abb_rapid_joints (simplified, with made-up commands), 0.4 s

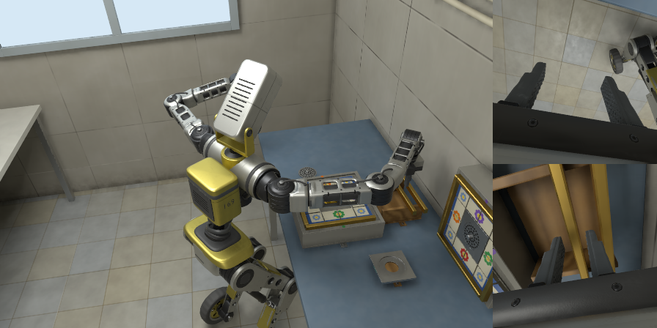R joints 92 44 -89 63 90 -93 -39, 557 -338 114, 0 0 -100, 85 -53 0, 28. L joints 106 84 -92 113 97 -102 -2, 353 397 162, 0 0 -100, -52 -85 0, 70. Torso joints 321. Base. Camera -584 -933 1161, 46 65 -61, 78 -62 -8
T_ROB_R: MoveAbsJ [92.4,43.6,-88.6,62.6,90.2,-93.5,-39.0], v10, fine, tool0;
T_ROB_R: g_MoveTo 28.2;
T_ROB_L: MoveAbsJ [105.8,84.4,-91.8,112.9,96.8,-102.1,-2.3], v10, fine, tool0;
T_ROB_L: g_MoveTo 70.2;
Set_torso [321.2];
Set_base [0.0,0.0,0.0];

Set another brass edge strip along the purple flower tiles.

T_ROB_R: MoveAbsJ [90.2,43.7,-88.6,63.0,89.6,-91.4,-38.7], v50, fine, tool0;
